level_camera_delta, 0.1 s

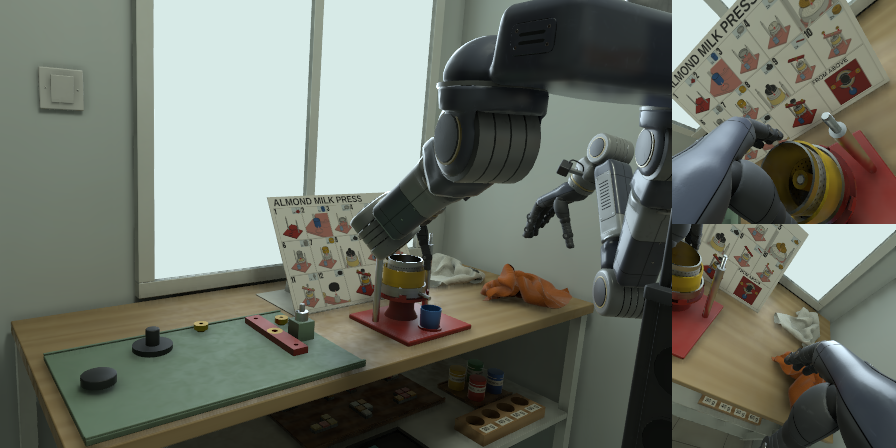R 504 230 1231, 0 100 0, -49 0 87, 96, tips 15 -12 123, 21 106 124, 4 106 125, -13 107 122, -28 104 102. L 181 305 1244, -2 100 -3, 68 -1 -73, 96, tips 15 16 120, 21 -106 124, 4 -110 123, -13 -111 119, -28 -109 99. Base. Camera 452, 1 18 98, 100 -6 0

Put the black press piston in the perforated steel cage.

R500500500500500500500 L500477500500500500500t500500500i500496498m500500500r500501500l500500500 B500500500
